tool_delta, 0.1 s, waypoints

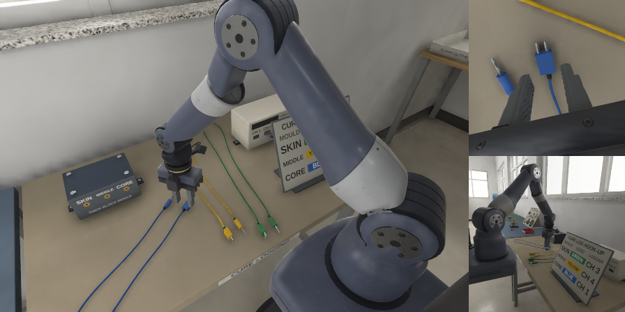R -148 605 496, -1 100 -6, 94 -1 -35, 34. Base. Camera 645, 0 66 75, 100 1 0

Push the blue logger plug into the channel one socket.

R497502496500499500506 B500500500
